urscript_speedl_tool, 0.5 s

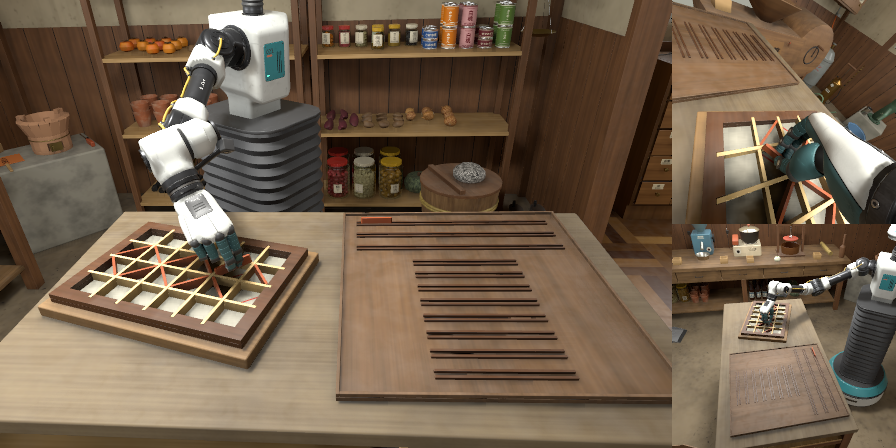R -201 471 700, 18 98 9, 55 -2 -84, 0, tips 15 39 124, 21 55 125, 5 53 123, -9 38 59, -21 38 54. Base. Camera 531, -1 50 87, 100 3 0

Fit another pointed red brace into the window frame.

speedl(in_tool([-0.001, 0.000, 0.013, 0.02, -0.25, 0.00]), a=5)
rq_move(255)
set_thumb([0.000, 0.000, 0.000])
set_index([0.000, 0.000, 0.000])
set_middle([0.000, 0.000, 0.000])
set_ring([0.000, 0.000, 0.000])
set_little([0.000, 0.000, 0.000])
set_base([0.000, 0.000, 0.000])
